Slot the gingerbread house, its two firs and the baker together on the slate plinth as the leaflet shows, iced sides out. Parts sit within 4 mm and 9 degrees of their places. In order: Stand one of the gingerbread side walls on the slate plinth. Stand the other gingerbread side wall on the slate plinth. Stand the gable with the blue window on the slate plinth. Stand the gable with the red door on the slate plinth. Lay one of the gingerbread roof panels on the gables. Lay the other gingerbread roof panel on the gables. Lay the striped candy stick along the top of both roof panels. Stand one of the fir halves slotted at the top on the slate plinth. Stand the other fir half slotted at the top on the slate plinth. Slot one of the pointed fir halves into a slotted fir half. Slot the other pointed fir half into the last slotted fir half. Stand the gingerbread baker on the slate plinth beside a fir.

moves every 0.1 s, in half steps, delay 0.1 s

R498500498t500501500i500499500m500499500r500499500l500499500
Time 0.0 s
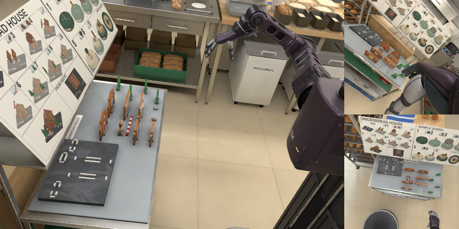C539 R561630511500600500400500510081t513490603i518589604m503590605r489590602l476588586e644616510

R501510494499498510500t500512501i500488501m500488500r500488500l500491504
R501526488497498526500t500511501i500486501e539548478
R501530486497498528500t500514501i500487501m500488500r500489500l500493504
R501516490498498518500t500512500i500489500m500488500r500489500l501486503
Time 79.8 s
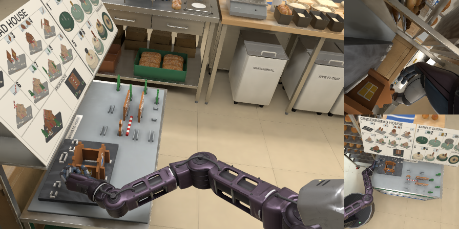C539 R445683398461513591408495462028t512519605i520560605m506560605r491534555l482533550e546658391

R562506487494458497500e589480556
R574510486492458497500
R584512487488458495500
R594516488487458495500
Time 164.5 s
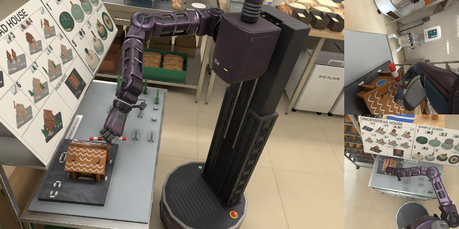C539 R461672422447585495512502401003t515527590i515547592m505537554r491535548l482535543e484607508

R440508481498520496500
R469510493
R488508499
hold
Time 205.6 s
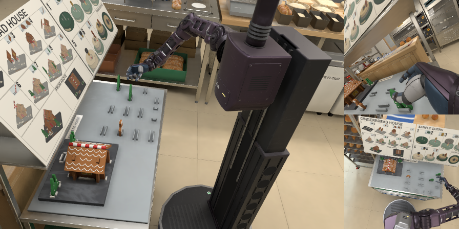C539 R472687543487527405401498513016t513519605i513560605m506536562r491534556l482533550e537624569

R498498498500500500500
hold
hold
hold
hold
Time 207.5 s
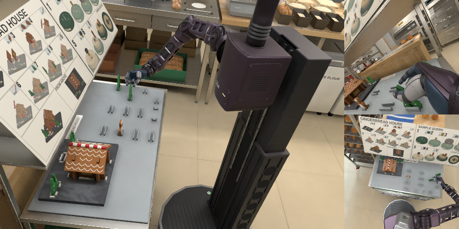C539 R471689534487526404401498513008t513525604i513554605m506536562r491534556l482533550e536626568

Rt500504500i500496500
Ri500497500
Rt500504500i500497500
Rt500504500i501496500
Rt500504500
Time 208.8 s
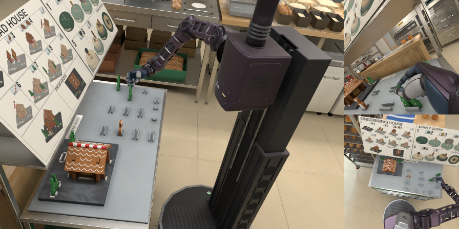C539 R471689534487526404401498513000t513531604i514547605m506536560r491534553l482533548e536626568

R500476498r500500498
R500476496m500500497r500500498l500500498
R500482496
Rm500500497r500500498l500500498
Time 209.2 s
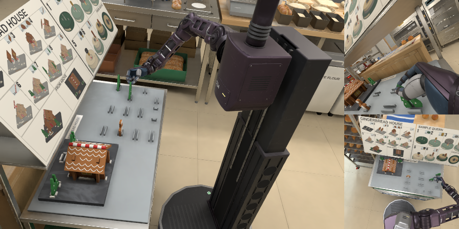C539 R471685534487526404401498513000t513532604i514547605m506536556r492534551l482533545e537622569

hold
Rm500501498r500501498l500501499
hold
R485486494502502496500
R459466488507508489500
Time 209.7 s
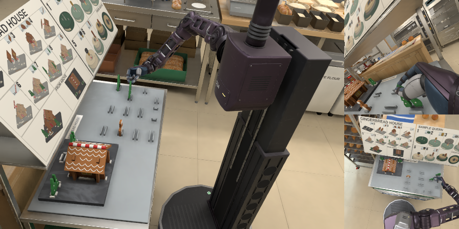C539 R471685534487526404401498513000t513532604i514547605m506537553r492534549l482534544e537622570

R438446481510514483500t501510497m500501499r500501499l500501499
R430440476512518479500
R428438474512520481500
R433438473512524481500
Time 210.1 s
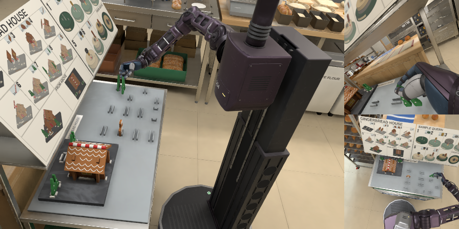C539 R459676531482533407403508522000t513531604i514547605m506538553r492535548l482535543e538614571

R437436473512526485500
R442438474511528487500
R456450479509524493500
R477472487
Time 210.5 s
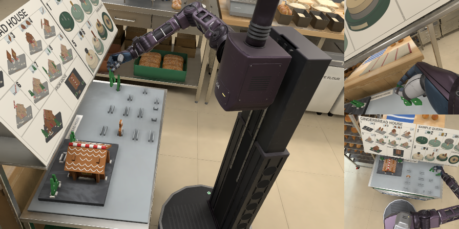C539 R448666527472541413408515537000t513531604i514547605m506538552r492535548l482535543e537611571

R492492495502506498500
hold
hold
hold
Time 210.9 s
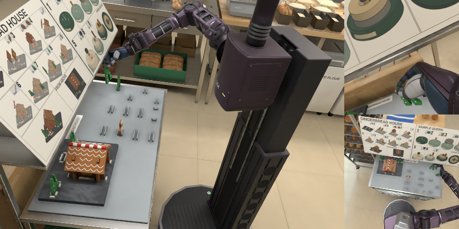C539 R445662526467544416411516543000t513531604i514547605m506538552r492535548l482535543e537611571

Rt502511496r500501499 B500504499
B500510498
B500518496
B501525494
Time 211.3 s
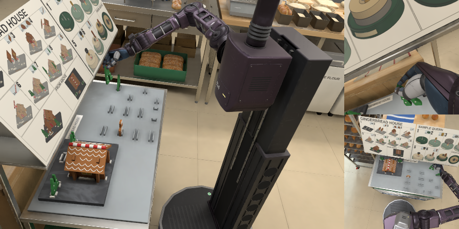C539 R446663523467544416411516543000t513532604i514547605m506538552r492536547l482535543e539611568

B501533491
R502498496 B501540490
B501546489
B502551487
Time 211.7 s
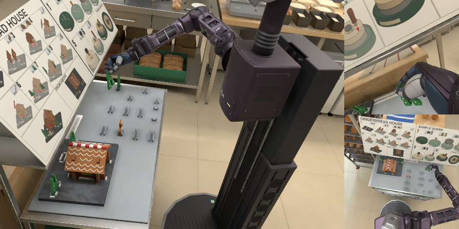C539 R450662513465544417412516546000t513532604i514547605m506538552r492536547l482535543e543611558

B502557486
B502562485
B502566484
B502570482
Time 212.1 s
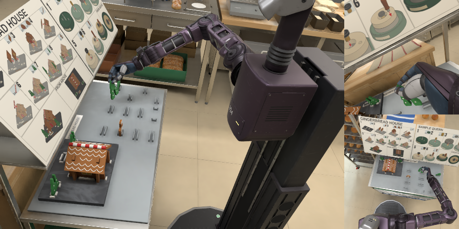C539 R458662492461544419415516550000t513532604i514547605m506538552r492536547l482535543e553611530

B502572482
B502574482
B502575482
B503575481
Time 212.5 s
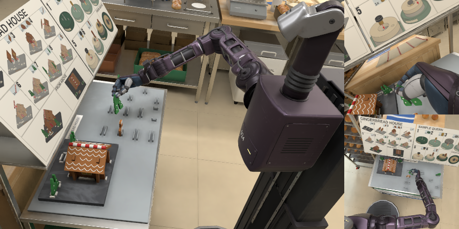C539 R464662472457544421417516554000t513532604i514547605m506538552r492536547l482535543e560611509

B503574482
B502572482
B502570483
B502568483
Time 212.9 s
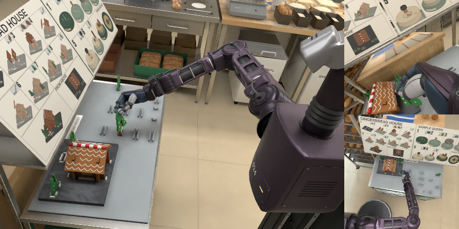C539 R470662448453544423420516558000t513532604i514547605m506538552r492536547l482535543e568611479

Rt503511496 B502565484
B502561485
B502555486
B502550487
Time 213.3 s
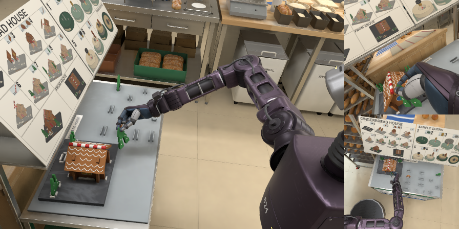C539 R475662427450544426423516562000t514532604i514547605m506538552r492536547l482535543e574611453

B501544489
B501538491
B500530493
B500523494
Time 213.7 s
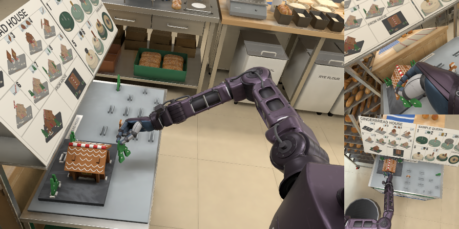C539 R477662411447544427425516564000t514532604i514547605m506538552r492536547l482535543e578611432

B500515496
B501508498
hold
hold
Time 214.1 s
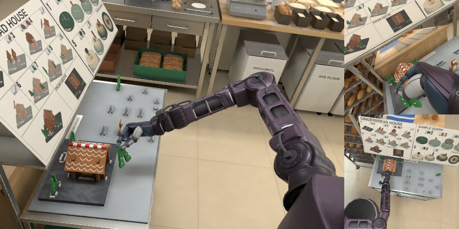C539 R478662408446544428425516565000t514532604i514547605m506538552r492536547l482535543e578611428

hold
hold
R497496494500502500500
R471492487502510500500
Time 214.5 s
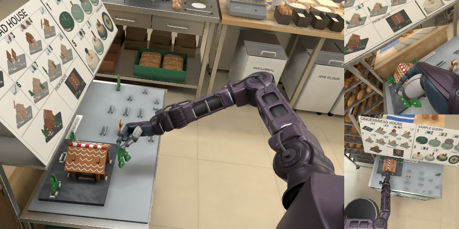C539 R477662409446544428426516565000t514532604i514547605m506538552r492536547l482535543e578611428

R446486480504520500500
R426484474504528500500e461560490
R414482473504534504500e450578483
R407486468503538508500e435598469
